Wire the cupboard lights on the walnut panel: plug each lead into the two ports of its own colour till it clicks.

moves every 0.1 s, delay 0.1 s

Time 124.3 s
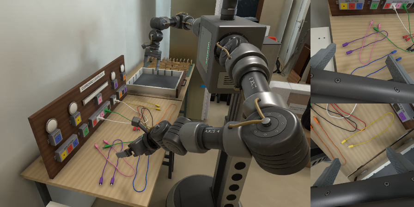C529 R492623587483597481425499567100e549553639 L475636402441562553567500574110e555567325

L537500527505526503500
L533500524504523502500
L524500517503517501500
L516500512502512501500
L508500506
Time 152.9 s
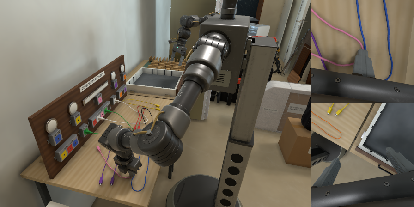C529 R538623616477597489455499589100e610553643 L472689414513597522586500449000e501597359

hold
L499498501501496500510
L499492501501492500517
L499485501500487500500
L500480502500483500510
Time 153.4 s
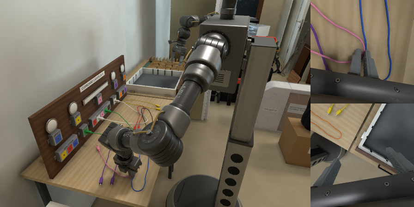C529 R537623616477597489455499589100e610553643 L472687414512597523590500456015e502596358

L501484504501480500500
L501491505501478500500
L500496507502477500500
L499498507502477500500
L500498507501478500500
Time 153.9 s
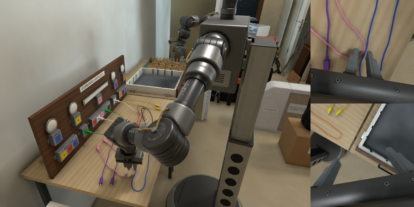C529 R538623616477597489455499589100e610553643 L472682417502596527600500492018e505591354

L500497508501478500500
L501498508501477500500
L500498508502477501500
L500498508502478501500
L500498507501479500500
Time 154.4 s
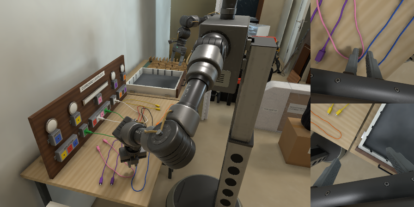C529 R538623616477597489455499589100e610553643 L472681421490596528595500532018e509592352

L500498506501482500500
L500498505501487501500
L500499502500493501500
L500500501
hold
